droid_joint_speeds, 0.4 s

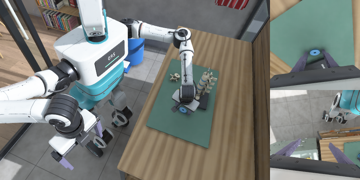R joints -9 118 33 108 -56 101 -148, 347 -371 280, 0 0 -100, 0 100 0, 128. L joints 95 18 -107 79 88 -91 147, 522 161 24, 2 31 -95, -100 5 0, 65. Torso joints 355. Base. Camera 600 -444 889, -35 50 -79, 80 60 2

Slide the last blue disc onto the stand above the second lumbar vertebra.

[0.00, 0.00, 0.00, 0.00, 0.00, 0.00, 0.00, 0.00, 0.00, 0.00, 0.00, 0.00, 0.00, 0.00, 0.00, 0.70, 0.000, 0.000, 0.000, 0.000]
